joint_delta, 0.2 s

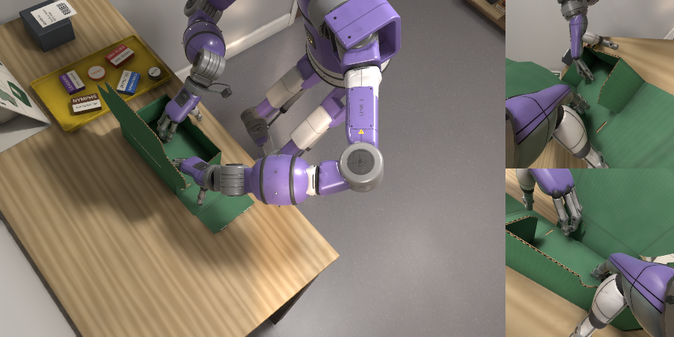R joints 63 17 -63 111 12 -89 54, 449 38 20, -5 -1 -100, 97 23 -5, 96, tips 16 -12 123, 21 104 125, 4 107 125, -12 107 122. L joints 92 66 -88 98 111 -32 -73, 511 222 35, 30 -4 -95, -19 98 -10, 94, tips 14 8 124, 21 -101 125, 4 -101 126, -13 -102 121. Torso joints 407. Base. Camera 758 765 1201, -32 -39 -87, -88 45 13

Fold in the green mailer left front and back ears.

R497499500492507501498500t500500500i500502500m499494502r500500500 L498518500513499498511501t500500500i500500500m499499500r499501501 B500500500
